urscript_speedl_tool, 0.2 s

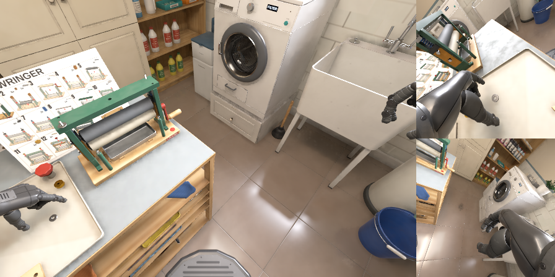R 397 276 265, 0 100 0, -34 0 94, 33, tips 15 23 125, 24 70 126, 6 71 126, -10 40 66, -21 39 60. L -478 561 182, 0 100 0, -65 0 -76, 61, tips 15 5 125, 15 -98 125, 6 -44 74, -10 -40 67, -22 -39 60. Base. Head 0 50. Camera 1439, 0 77 64, 100 0 0

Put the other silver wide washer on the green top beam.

speedl(in_tool([0.000, 0.000, 0.000, 0.00, 0.00, 0.00]), a=5) # right
rq_move(167) # right
set_thumb([0.000, 0.000, 0.000]) # right
set_index([0.000, 0.000, 0.000]) # right
set_middle([0.000, 0.000, 0.000]) # right
set_ring([0.000, 0.000, 0.000]) # right
set_little([0.000, 0.000, 0.000]) # right
speedl(in_tool([0.017, -0.002, 0.023, 0.00, 0.00, 0.00]), a=5) # left
rq_move(127) # left
set_thumb([0.001, -0.029, -0.006]) # left
set_index([0.000, 0.045, -0.023]) # left
set_middle([0.000, 0.000, 0.000]) # left
set_ring([0.000, 0.000, 0.000]) # left
set_little([0.000, 0.000, 0.000]) # left
set_base([0.000, 0.000, 0.00])
set_head([0.00, 0.00])
